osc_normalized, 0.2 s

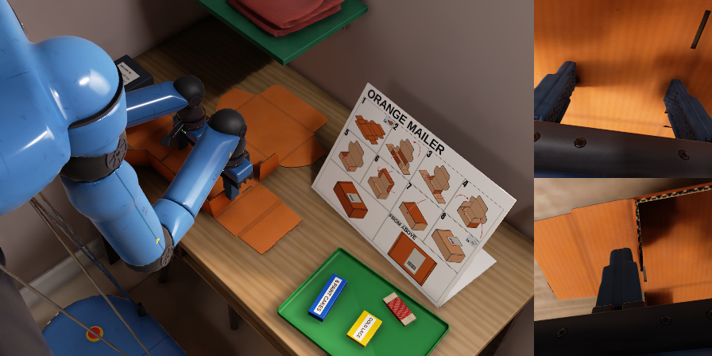R 439 -74 76, 1 0 -100, -6 100 0, 0. L 478 113 15, 0 0 -100, -2 100 0, 94. Base. Camera -182 -870 1381, 42 46 -78, 74 -68 0

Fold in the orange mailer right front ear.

[0.037, 0.122, 0.135, 0.000, 0.000, 0.000, 1.00, 0.000, 0.000, 0.000, 0.000, 0.000, 0.000, -1.00, 0.000, 0.000, 0.000]
